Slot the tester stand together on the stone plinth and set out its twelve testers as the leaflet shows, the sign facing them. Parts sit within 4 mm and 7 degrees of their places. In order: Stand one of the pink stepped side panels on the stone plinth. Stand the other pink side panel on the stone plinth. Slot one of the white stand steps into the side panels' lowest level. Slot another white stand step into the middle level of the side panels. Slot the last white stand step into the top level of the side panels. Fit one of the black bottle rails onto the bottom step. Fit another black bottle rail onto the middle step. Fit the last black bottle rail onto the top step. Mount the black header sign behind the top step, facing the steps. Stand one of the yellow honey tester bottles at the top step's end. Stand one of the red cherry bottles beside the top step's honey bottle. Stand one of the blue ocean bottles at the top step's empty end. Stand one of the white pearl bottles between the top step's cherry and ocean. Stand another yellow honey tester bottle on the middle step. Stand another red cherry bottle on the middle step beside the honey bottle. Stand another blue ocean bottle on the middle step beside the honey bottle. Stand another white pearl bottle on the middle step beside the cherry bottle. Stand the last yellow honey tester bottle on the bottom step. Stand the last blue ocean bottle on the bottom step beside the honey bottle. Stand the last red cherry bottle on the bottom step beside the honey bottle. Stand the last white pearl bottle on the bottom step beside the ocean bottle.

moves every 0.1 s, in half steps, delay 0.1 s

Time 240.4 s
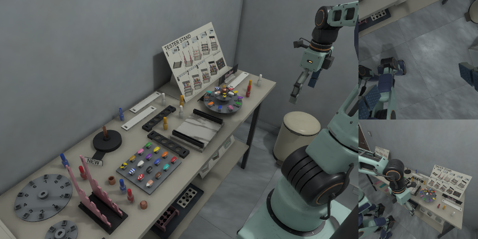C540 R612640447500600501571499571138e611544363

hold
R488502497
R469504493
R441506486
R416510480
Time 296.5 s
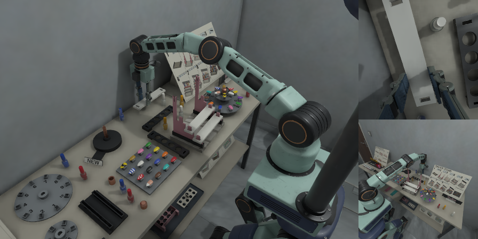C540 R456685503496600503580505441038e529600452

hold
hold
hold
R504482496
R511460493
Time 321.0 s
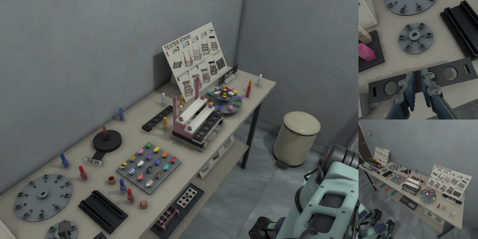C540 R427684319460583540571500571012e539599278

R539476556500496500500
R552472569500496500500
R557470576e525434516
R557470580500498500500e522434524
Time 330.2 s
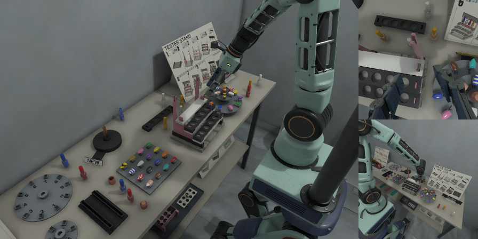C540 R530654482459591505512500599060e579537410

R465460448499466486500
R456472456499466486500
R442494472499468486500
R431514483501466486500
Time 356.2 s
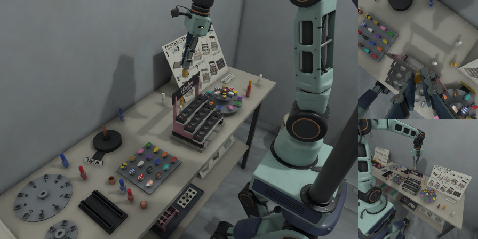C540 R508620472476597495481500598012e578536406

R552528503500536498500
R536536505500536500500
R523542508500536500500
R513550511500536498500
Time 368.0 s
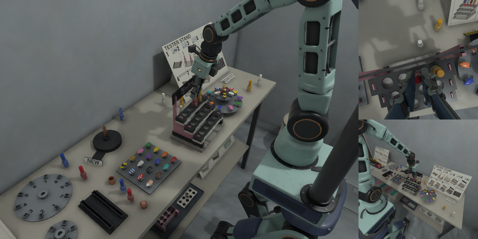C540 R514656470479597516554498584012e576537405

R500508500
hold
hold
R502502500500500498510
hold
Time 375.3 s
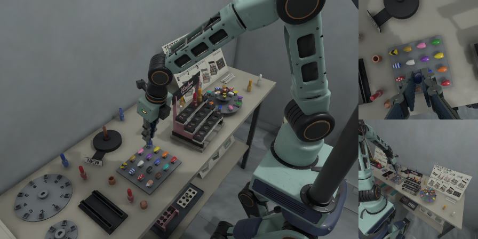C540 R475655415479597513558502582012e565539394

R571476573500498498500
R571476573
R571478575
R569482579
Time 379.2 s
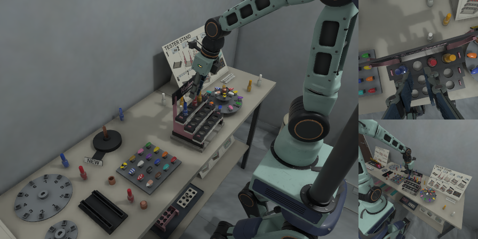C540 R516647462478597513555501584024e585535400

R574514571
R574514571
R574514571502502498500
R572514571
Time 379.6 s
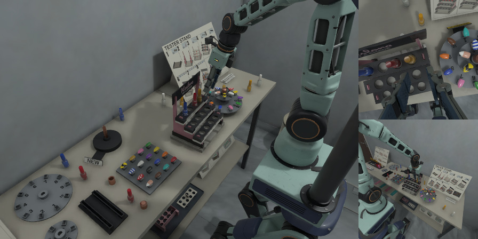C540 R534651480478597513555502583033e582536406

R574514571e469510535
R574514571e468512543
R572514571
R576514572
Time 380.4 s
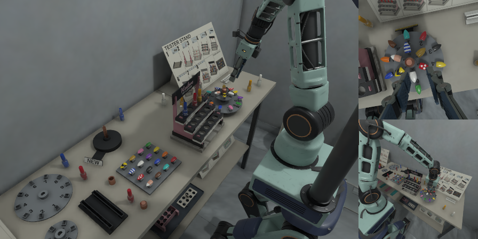C540 R566657511478597513556502583033e574544430

R574520569
R574524569
R574526571502504500500
R572528569e513548570
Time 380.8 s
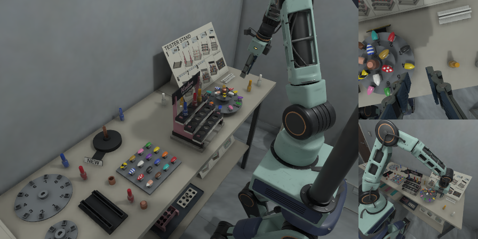C540 R582661526479597513557501582033e576552445

R572532567502504498500
R572536567500504498500
R572536567
R566534563502504500500
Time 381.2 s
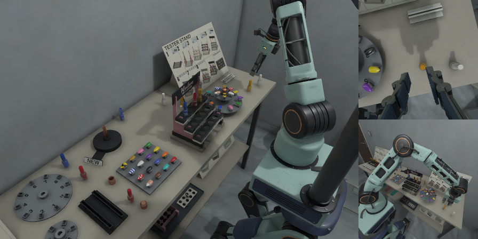C540 R596668539480597513559501581033e580561457

R557532556
R546526543502502498500
R531518529502502498500
R517508516
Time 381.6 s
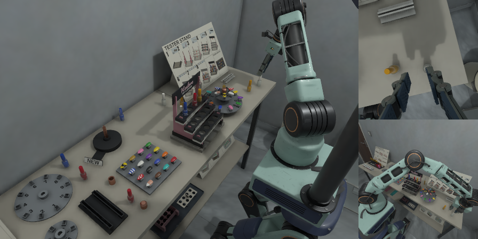C540 R608675551480597514560501580033e588574468

R505502507
hold
hold
hold
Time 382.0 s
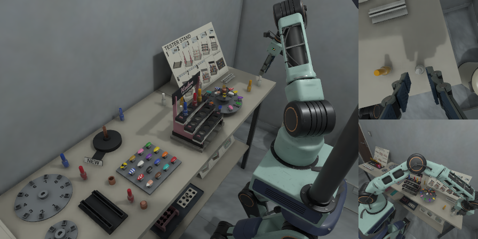C540 R610676554481597515561500580033e589575470

R498512504
R495524508
R495534508
R495534506
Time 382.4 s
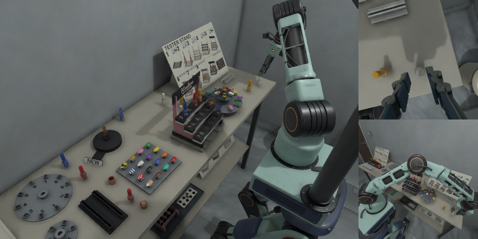C540 R610679555481597515561500580033e589578471

R496528504
R496518504
R498510502
hold
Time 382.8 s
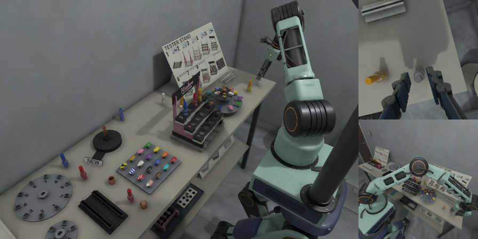C540 R609684555481597515561500580033e589580472

hold
R500498500500500500475
hold
R500500500
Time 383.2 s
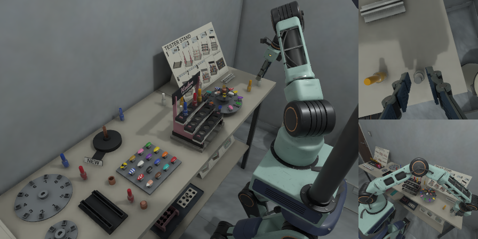C540 R609684555481597515561500580024e589580472

hold
hold
hold
R500498500
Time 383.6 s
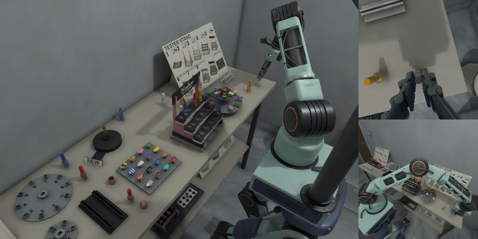C540 R609684556481597515561500580013e589580472

R500488500
R500476500e491490493
R500466500
R500462500
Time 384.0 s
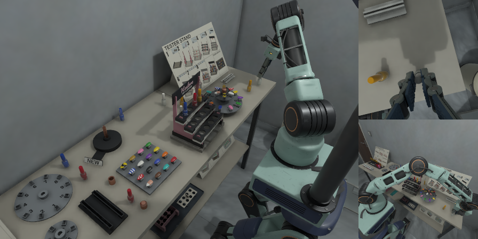C540 R609680555481597515561500580012e588578471

R500466500
R500476500
R500488500
hold
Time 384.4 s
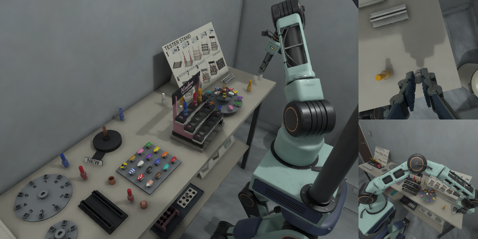C540 R609675555481597515561500580012e588576470

hold
R489488487
R477474472
R458454456
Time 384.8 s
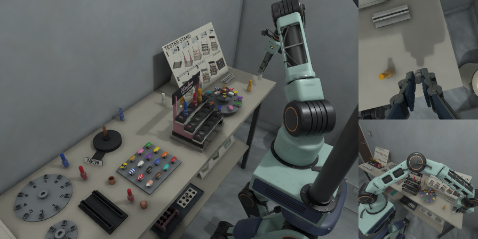C540 R606672553481597515561500580012e586572467

R447442443
R440436436500498500500
R438436434
R438438434498498500500e467444425
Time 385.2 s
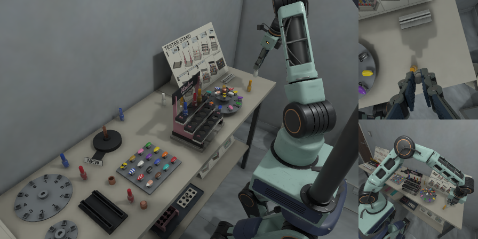C540 R594659539481597516560499580012e579557452

R438442432
R434450429
R433456427498498500500
R429468425
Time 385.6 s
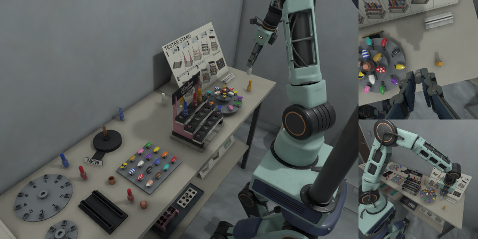C540 R580648524481597516559498580012e575546434

R427478423498498500500
R425488422498498500500
R425496424498498500500
R423502422
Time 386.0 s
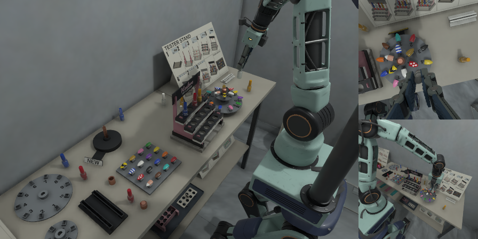C540 R564645507481597515559499581012e578539417

R425504422498498500500
R425504422
R425504422
R423506420500498502500
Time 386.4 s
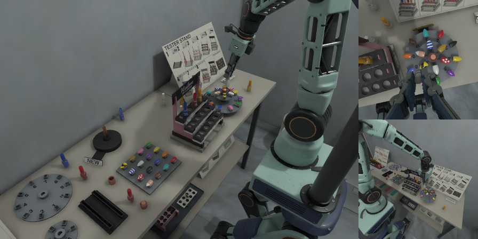C540 R547646490481597515558499582012e584536406

R423506422
R425504422500498500500
R425504422498498500500
R423504424498498500500
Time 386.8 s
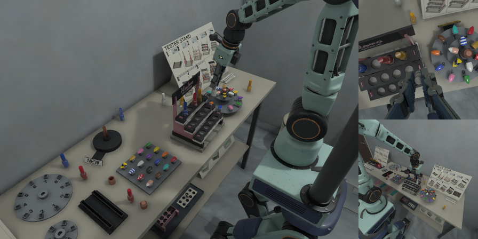C540 R531647473481597515557498582012e588535401

R421506428
R420510452500498502500
R424512479500496502500
R440510496
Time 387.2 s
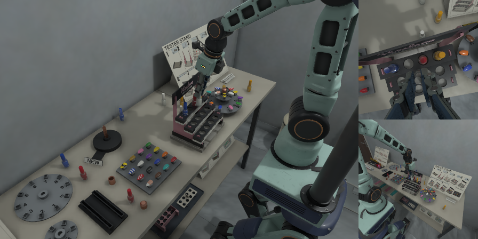C540 R514649462481597515555498583012e583535401

R461506506
R481502506
hold
hold
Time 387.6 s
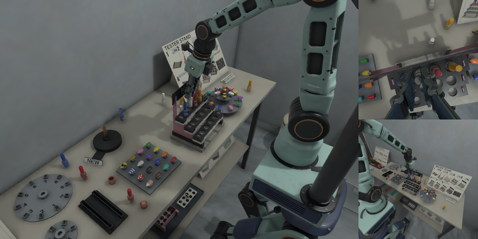C540 R508650463481597514555499584012e578536402

hold
R502506500
R504514498502500502500
R502518498
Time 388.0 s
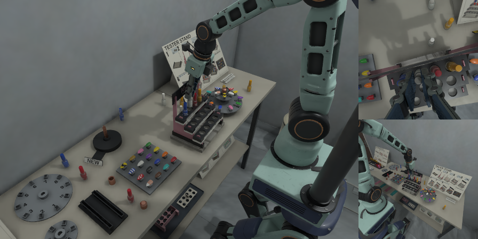C540 R509651463480597515555499584012e578536402

R500516498
R500516500
R502518500
R500518500
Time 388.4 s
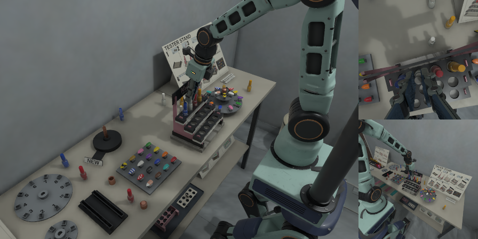C540 R509655462479597515555499584012e576536403

R500514500
R500506500
hold
hold
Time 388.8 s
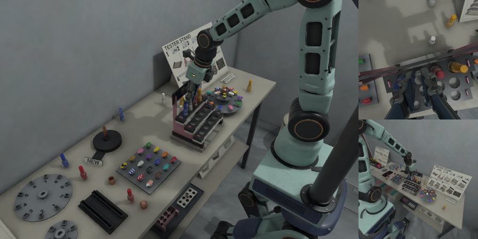C540 R509656462479597515555499584012e575537404

R500504500500500500510
hold
hold
hold
R502488498
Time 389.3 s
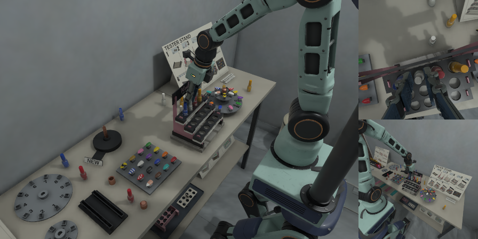C540 R509657462479597515555499584023e575537404

R506470497
R516456502
R527450513498502498500
R543460530498504498510
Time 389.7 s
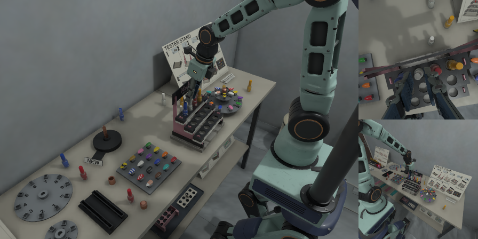C540 R511650463479597515555499583023e582535401

R558486550
R568506563
R574518567
R578520568500500500500
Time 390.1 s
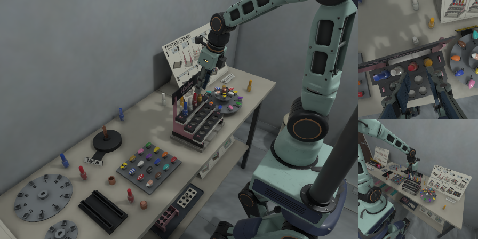C540 R524647474480597515556499583033e583535403

R578520568
R576520570
R574524569e470510537
R576528570500502500500e468514545
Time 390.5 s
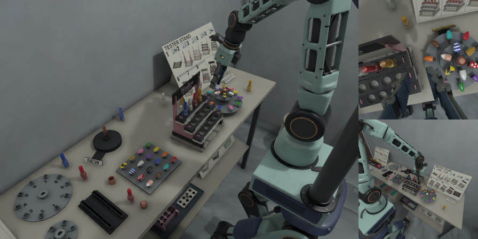C540 R541652489480597514556499583033e579537410

R574528567
R574528569500502498500
R574530569
R572534569500502500500
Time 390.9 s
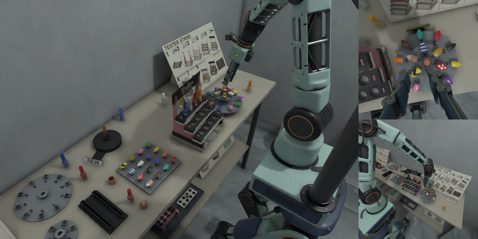C540 R557658504480597514557500582033e574542424

R572534569502504500500
R570534569
R570534569500502498500
R572534569
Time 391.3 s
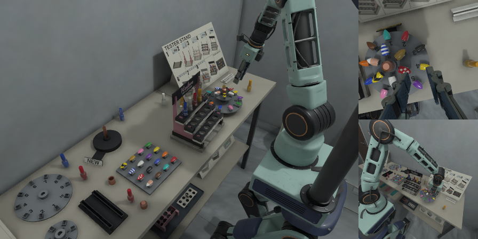C540 R573666519480597514559500581033e574550440

R570534569502502500500
R568532565502504500500e516546566
R561530558
R548524547
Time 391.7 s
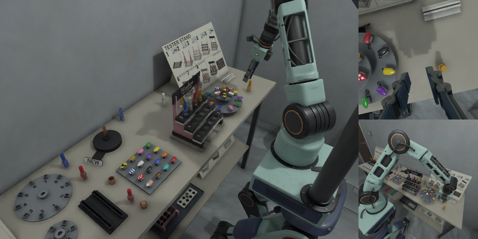C540 R586672532481597514560501580033e577557452

R533516531
R519506516
R505502507
hold
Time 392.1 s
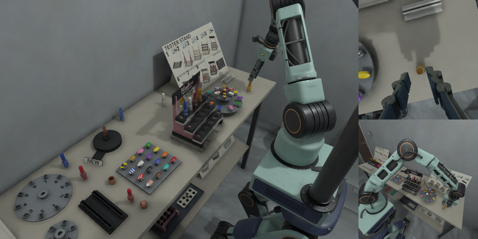C540 R594676540481597514560500580033e580563459

hold
hold
R498512502500502500500
R495524506
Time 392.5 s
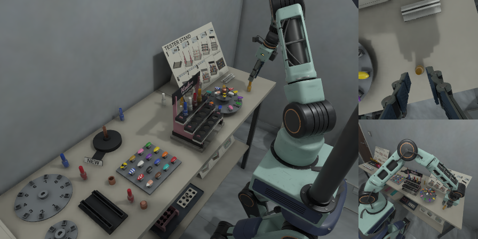C540 R594676540481597515560500580033e580564459

R495532508500502498500
R493532505
R494528503
R498518502
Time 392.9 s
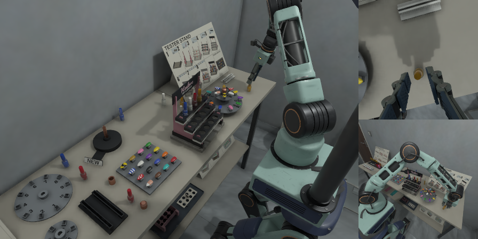C540 R593682541482597515561499579033e579566462

R500508502
hold
hold
R500500500500500500475
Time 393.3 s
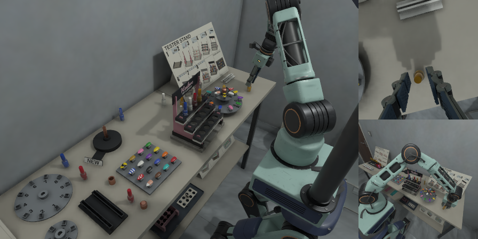C540 R592684541482597515561499579033e579568463

hold
hold
hold
hold
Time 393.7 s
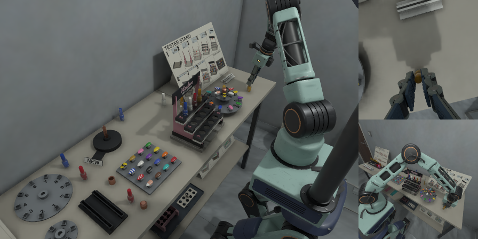C540 R592684541482597515561499579013e579568463

hold
R500498500500500500495
R500488500
R500476500
R500464500
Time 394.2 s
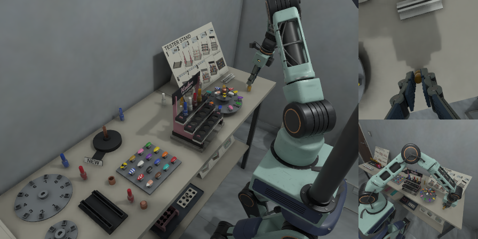C540 R592683541482597515561499579012e579566462

R500460500
R500466500
R500478500
R500488500
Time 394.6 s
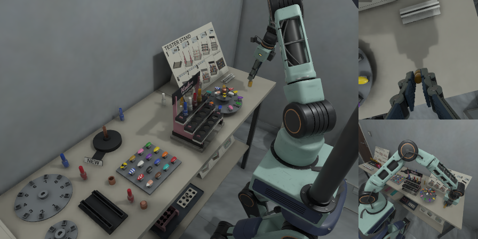C540 R592675541482597515561499579012e579563459

R500496500
hold
hold
R491490491
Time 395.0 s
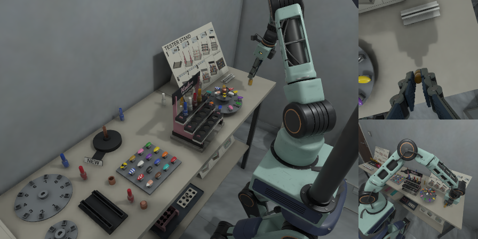C540 R592674541482597515561499579012e579563459

R480474482500498500500
R467456469
R456444460500496500500e477458448
R448436453
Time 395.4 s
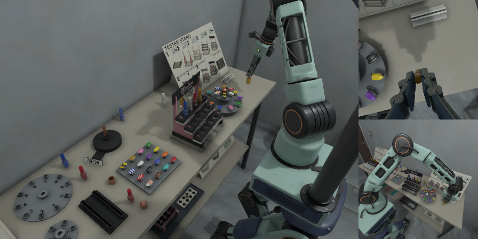C540 R586666535482597516560499580012e576556450

R448438453498496500500
R454442457
R461452464
R472466475498498502500
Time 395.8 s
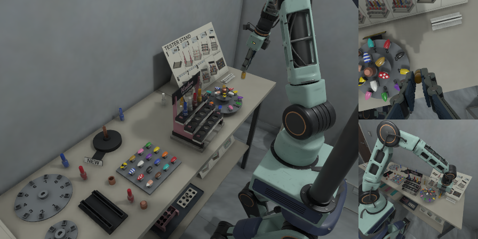C540 R576653526482597515559499581012e574548437

R483480484
hold
R498498498
hold
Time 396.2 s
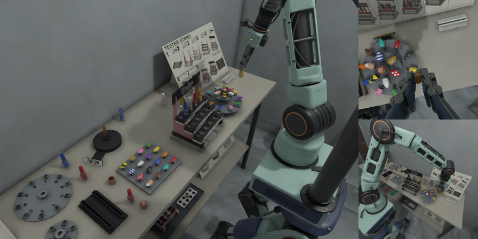C540 R574651524481597514558500581012e574546435

hold
B500501500
B500505500
B500510500
B500516500
B500521500
